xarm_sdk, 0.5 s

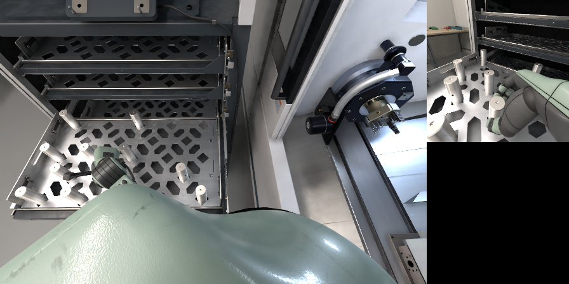R -3 588 117, -41 28 -87, 57 82 0, 43, tips 20 24 148, 31 87 150, 8 87 150, -13 48 80. Base. Head 45 57. Camera 80 50 811, 38 38 -84, 71 -71 0
arm.set_servo_cartesian([-3.4, 587.7, 117.4, 179.9, -29.8, 145.4])
arm.set_gripper_position(321)
arm.move_thumb(19.6, 24.5, 148.5)
arm.move_index(30.6, 87.4, 149.7)
arm.move_middle(8.0, 86.8, 150.1)
arm.move_ring(-13.2, 48.0, 79.5)
base.move(0.0, 0.0, 0.0)
head.move(44.9, 57.1)

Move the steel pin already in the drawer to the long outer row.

arm.set_servo_cartesian([-2.7, 587.2, 110.2, 179.8, -29.9, 145.4])
arm.set_gripper_position(126)
arm.move_thumb(20.7, 44.2, 145.1)
arm.move_index(30.2, 75.9, 148.5)
arm.move_middle(8.2, 73.9, 146.9)
arm.move_ring(-13.2, 48.0, 76.5)
base.move(0.1, 0.0, 0.0)
